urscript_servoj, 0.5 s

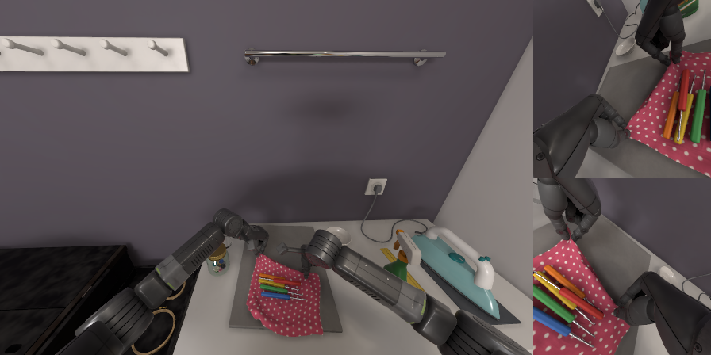R joints 52 30 -60 103 32 -89 59, 497 -112 263, -11 1 -99, 99 -4 -11, 0, tips 14 37 126, 16 52 126, 6 45 63, -10 43 56, -22 41 51. L joints 53 19 -47 77 54 -68 -11, 571 51 263, 0 0 -100, -65 76 0, 0, tips 15 -39 125, 16 -53 126, 6 -45 63, -10 -43 56, -22 -42 51. Torso joints 326. Base. Camera 94 4 821, 89 4 -45, 4 -100 0
servoj([0.9163, 0.5193, -1.0390, 1.7964, 0.5588, -1.5567, 1.0380]) # right
rq_move(255) # right
set_thumb([0.014, 0.037, 0.126]) # right
set_index([0.016, 0.052, 0.126]) # right
set_middle([0.006, 0.045, 0.063]) # right
set_ring([-0.010, 0.043, 0.056]) # right
set_little([-0.022, 0.041, 0.051]) # right
servoj([0.9261, 0.3250, -0.8203, 1.3464, 0.9406, -1.1908, -0.1911]) # left
rq_move(255) # left
set_thumb([0.015, -0.039, 0.125]) # left
set_index([0.016, -0.053, 0.126]) # left
set_middle([0.006, -0.045, 0.063]) # left
set_ring([-0.010, -0.043, 0.056]) # left
set_little([-0.022, -0.042, 0.051]) # left
set_torso([0.326])
set_base([0.000, 0.000, 0.0000])

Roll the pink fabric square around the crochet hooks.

servoj([0.9756, 0.4742, -1.0531, 1.6187, 0.6035, -1.4418, 0.9118]) # right
set_thumb([0.016, 0.058, 0.119]) # right
set_index([0.020, 0.034, 0.118]) # right
set_middle([0.007, 0.045, 0.063]) # right
set_little([-0.021, 0.041, 0.051]) # right
servoj([0.9772, 0.2823, -0.8057, 1.1721, 1.0015, -1.1462, -0.3379]) # left
set_thumb([0.016, -0.057, 0.118]) # left
set_index([0.019, -0.036, 0.119]) # left
set_little([-0.021, -0.041, 0.052]) # left
